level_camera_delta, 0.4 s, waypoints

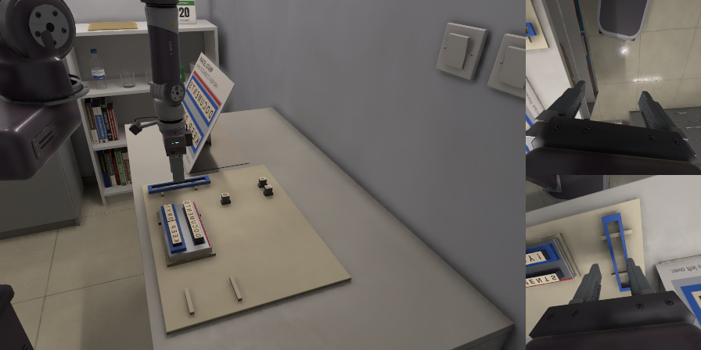R -220 493 836, 0 100 -2, -32 2 95, 46. L -555 350 865, 0 100 0, -100 0 -9, 94. Base. Camera 1381, 1 51 86, 100 -2 0

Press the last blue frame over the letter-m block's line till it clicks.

R500514513501497500500 L500500500500500500500 B500500500
